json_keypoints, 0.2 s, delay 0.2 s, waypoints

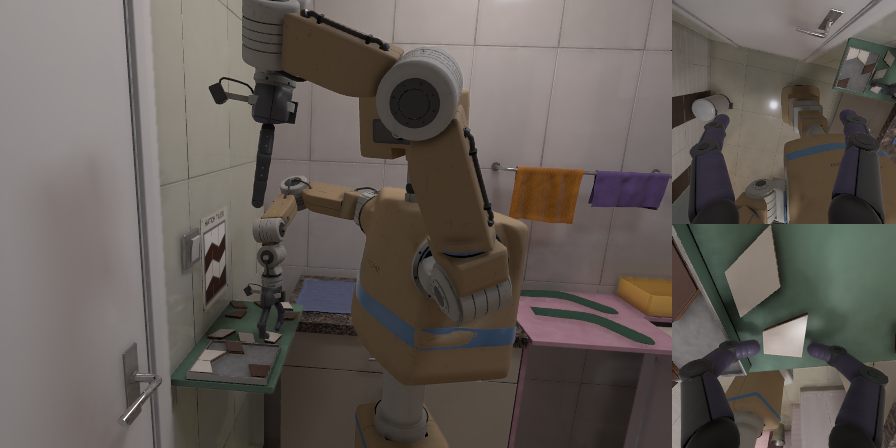R 299 -304 15, -1 11 -99, -47 -88 -9, 50, tips 0 -34 132, 0 33 133. L 333 196 513, 15 0 -99, 0 -100 0, 126, tips 0 75 146, 0 -74 147. Base. Camera 329 816 604, -18 -96 -22, -98 17 4
{"right": {"points": [299.5, -316.6, 134.2, 315.4, -273.0, 18.1, 282.1, -334.7, 11.7], "thumb": [0.0, -33.9, 131.8], "index": [0.0, 33.1, 132.6]}, "left": {"points": [315.0, 195.6, 631.9, 332.8, 122.5, 513.2, 333.0, 268.6, 513.2], "thumb": [0.0, 74.6, 146.0], "index": [0.0, -74.1, 146.5]}, "base": [0.0, 0.0, 0.000]}

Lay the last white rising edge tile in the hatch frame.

{"right": {"points": [300.3, -316.6, 123.6, 314.7, -275.1, 6.4, 281.3, -337.1, 1.6], "thumb": [0.0, -33.8, 131.8], "index": [0.0, 33.6, 132.4]}, "left": {"points": [315.3, 196.3, 631.8, 333.0, 123.0, 513.2, 333.3, 269.1, 513.0]}, "base": [0.1, -0.2, 0.001]}
